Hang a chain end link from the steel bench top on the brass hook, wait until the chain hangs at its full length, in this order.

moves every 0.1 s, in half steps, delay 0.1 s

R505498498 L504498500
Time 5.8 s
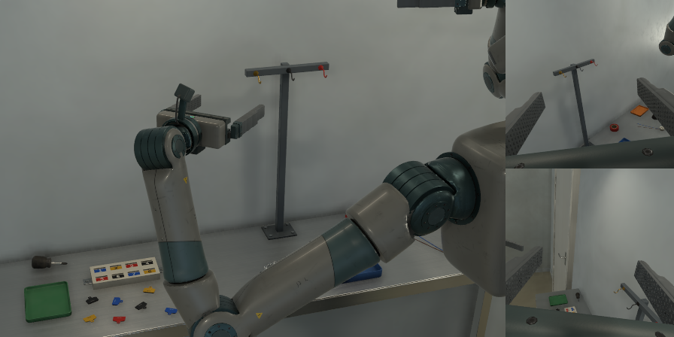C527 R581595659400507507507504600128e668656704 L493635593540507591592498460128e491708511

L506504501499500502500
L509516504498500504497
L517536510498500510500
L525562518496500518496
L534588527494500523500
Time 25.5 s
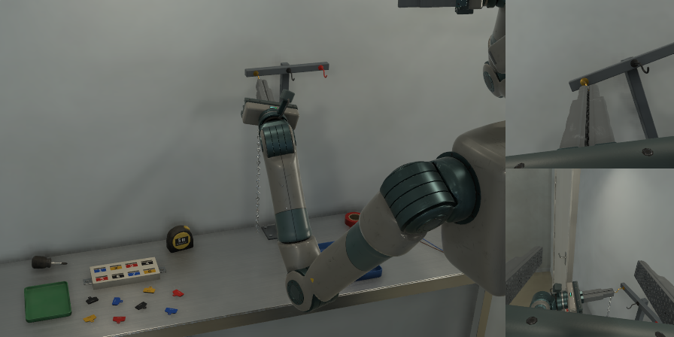C527 R582595660400507507507504600128e668655704 L509661694486486598597520517002e540745595

hold
hold
hold
L502498496499500502503
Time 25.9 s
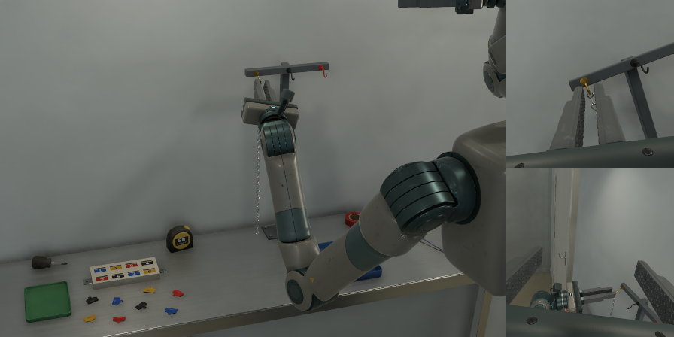C527 R582595660400507507507504600128e668655704 L509661694486487598597520517015e540745595

L502500492497500501500
L504502482494500499513
L506504468490498498500
L510506450482496496527
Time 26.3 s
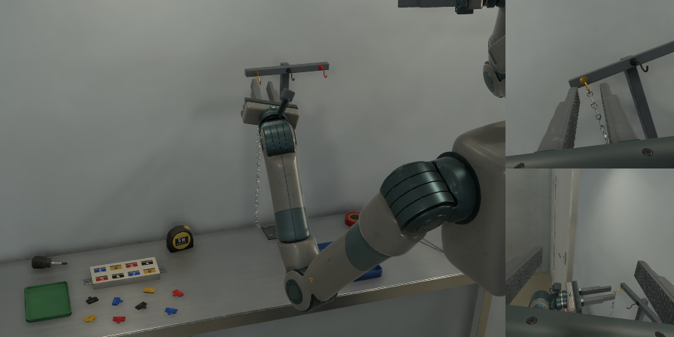C527 R582595660400507507507504600128e668655704 L509661693486488598597520516031e539745595

L513510429476494495500
L514514416469494495523
L513516414469494495500
L512514426473494496500
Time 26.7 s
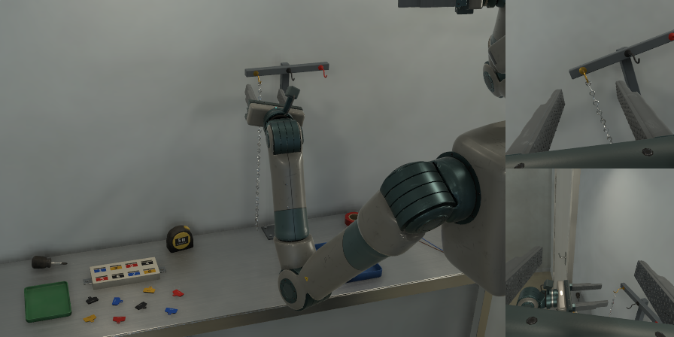C527 R582595660400507507507504600128e668655704 L511663684483500599597520517081e535743594

L508508453
hold
L503500493496500498500
hold
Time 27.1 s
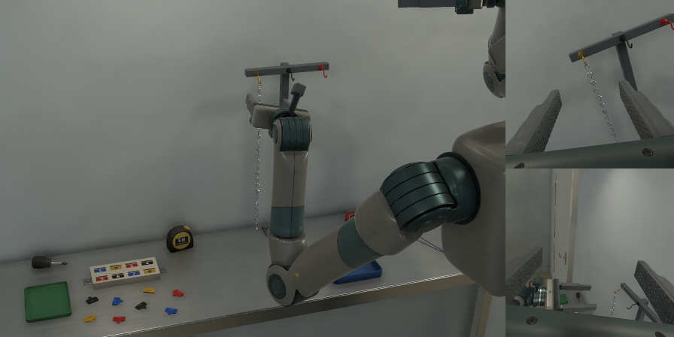C527 R581595659400507507507504600128e668655704 L512665675480511597596520517081e529740593

hold
hold
hold
hold
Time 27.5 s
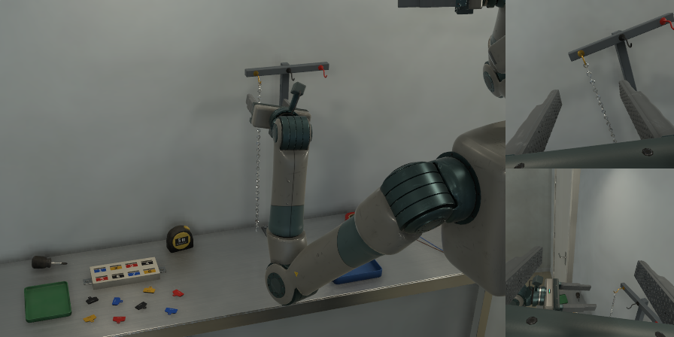C527 R582595660400507507507504600128e668655704 L512665675481512597597519517081e529740593

hold
hold
hold
hold
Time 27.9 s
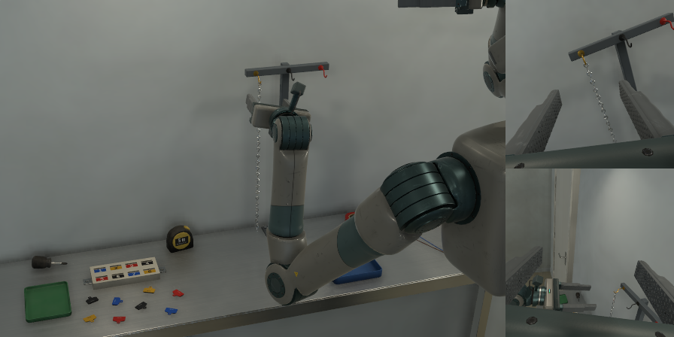C527 R582595660400507507507504600128e668655704 L512665674481512597597519517081e529740593

hold
hold
hold
hold
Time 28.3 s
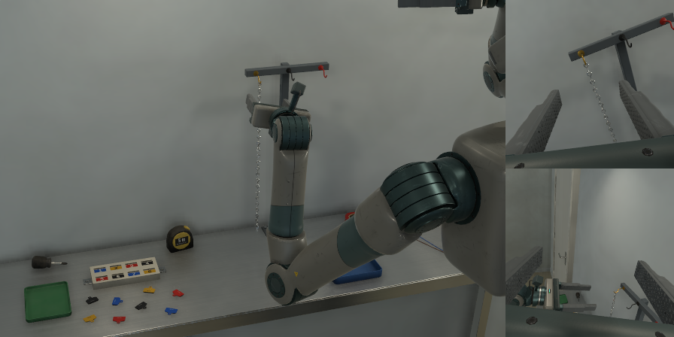C527 R582595660400507507507504600128e668655704 L512665674481512597597519517081e529740593

hold
hold
hold
hold
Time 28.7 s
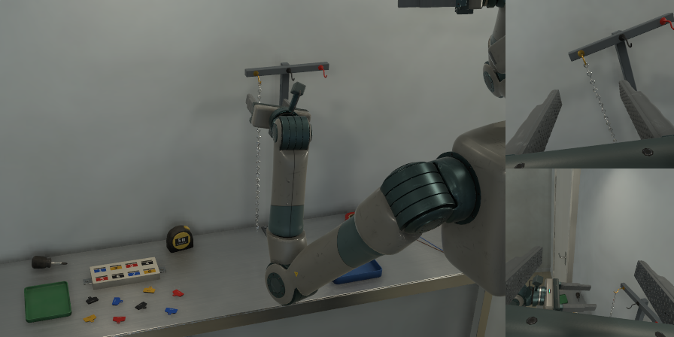C527 R582595660400507507507504600128e668655704 L512665675481512597597519517081e529740593

hold
hold
hold
hold
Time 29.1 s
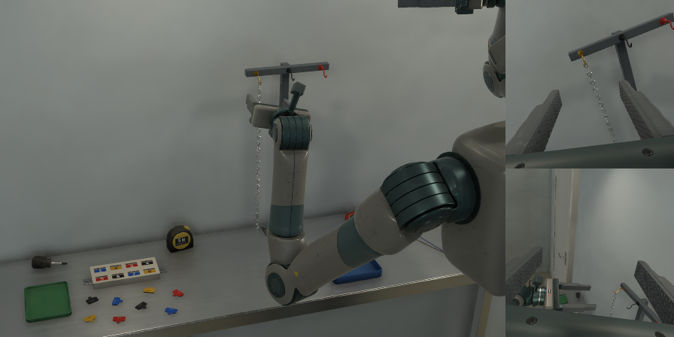C527 R582595660400507507507504600128e668655704 L512665674481512597597519517081e529740593

hold
hold
hold
hold
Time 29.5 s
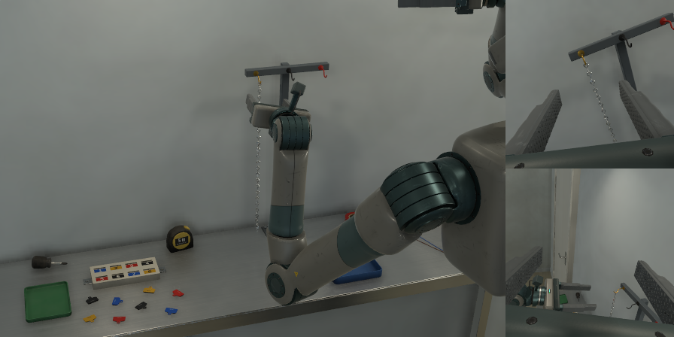C527 R582595660400507507507504600128e668655704 L512665674481512597597519517081e529740593

hold
hold
hold
hold
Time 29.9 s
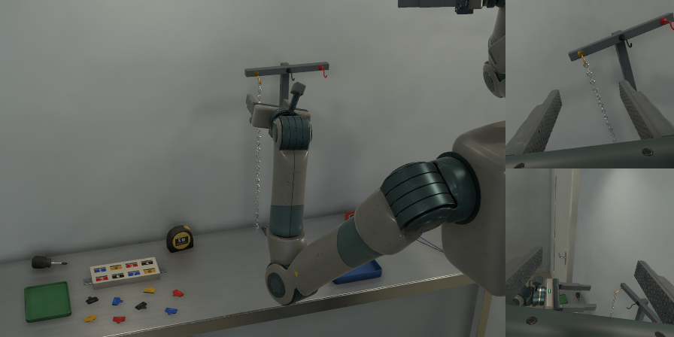C527 R582595660400507507507504600128e668655704 L512665675481512597597519517081e529740593

hold
hold
hold
hold
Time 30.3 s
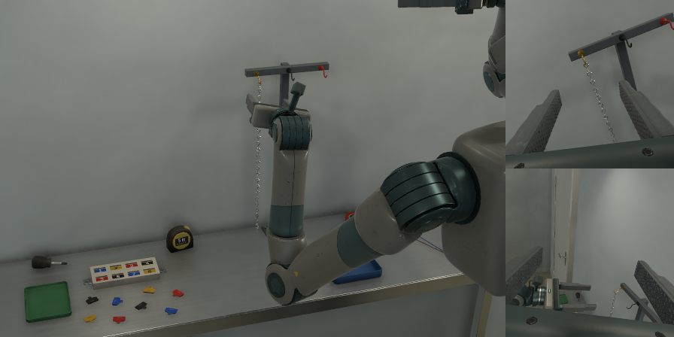C527 R582595660400507507507504600128e668655704 L512665674481512597597519517081e529740593

done
